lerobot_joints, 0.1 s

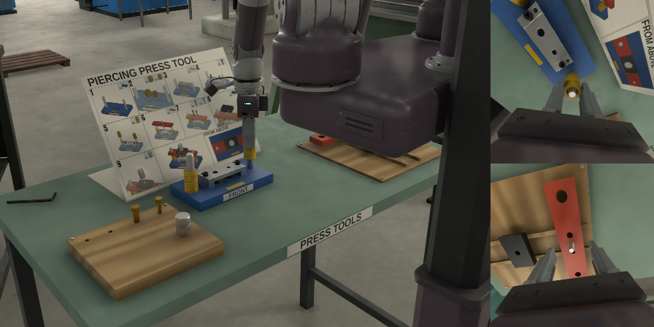R joints 29 64 27 65 1 24 64, 451 -406 42, 0 0 -100, 100 -7 0, 64. L joints -31 60 30 59 0 32 -105, 463 -50 74, -1 0 -100, 70 -71 -1, 31. Torso joints 889. Base. Camera -466 813 594, 67 -61 -42, -68 -73 -2
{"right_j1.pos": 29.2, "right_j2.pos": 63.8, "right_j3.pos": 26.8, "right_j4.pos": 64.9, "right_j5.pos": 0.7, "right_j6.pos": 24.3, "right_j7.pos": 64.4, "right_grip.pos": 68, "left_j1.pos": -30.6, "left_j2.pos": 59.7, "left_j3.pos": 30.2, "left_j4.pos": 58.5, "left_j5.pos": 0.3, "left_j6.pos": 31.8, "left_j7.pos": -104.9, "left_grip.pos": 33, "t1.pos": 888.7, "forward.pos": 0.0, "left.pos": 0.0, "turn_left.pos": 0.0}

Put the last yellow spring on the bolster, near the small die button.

{"right_j1.pos": 29.2, "right_j2.pos": 63.8, "right_j3.pos": 26.8, "right_j4.pos": 64.9, "right_j5.pos": 0.7, "right_j6.pos": 24.2, "right_j7.pos": 64.4, "right_grip.pos": 68, "left_j1.pos": -30.6, "left_j2.pos": 64.0, "left_j3.pos": 29.8, "left_j4.pos": 55.8, "left_j5.pos": 0.3, "left_j6.pos": 30.5, "left_j7.pos": -104.9, "left_grip.pos": 22, "t1.pos": 888.8, "forward.pos": 0.1, "left.pos": 0.0, "turn_left.pos": 0.0}
